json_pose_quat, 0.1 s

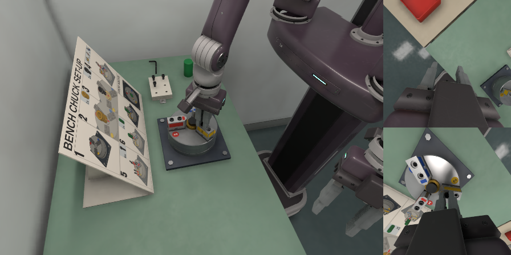R 427 -8 128, 0 1 -100, -67 74 1, 11. L 337 348 229, 31 17 -94, 49 -87 1, 48. Base. Camera 633 372 624, -26 -58 -77, -93 37 4
{"right": {"position": [0.427, -0.008, 0.128], "rotation": [0.001, 0.358, -0.934, -0.003], "gripper": 0.011}, "left": {"position": [0.337, 0.348, 0.229], "rotation": [0.042, -0.952, -0.251, -0.171], "gripper": 0.048}, "base": [0.000, 0.000, 0.000]}

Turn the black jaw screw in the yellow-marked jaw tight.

{"right": {"position": [0.428, -0.009, 0.127], "gripper": 0.000}, "left": {"rotation": [0.043, -0.952, -0.251, -0.172]}}
